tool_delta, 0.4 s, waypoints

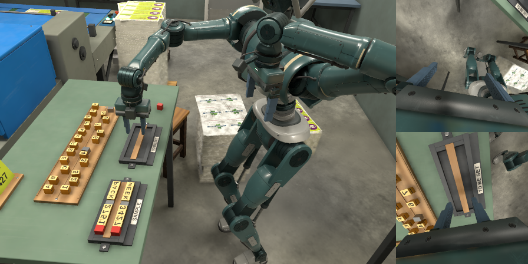R -196 669 850, 0 100 -1, 100 0 -7, 44. L 182 446 697, 0 100 0, -27 0 96, 110. Base. Camera 1639, 2 62 79, 100 -4 0

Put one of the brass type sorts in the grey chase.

R500500500501500499500 L499501500500500500500 B508512506
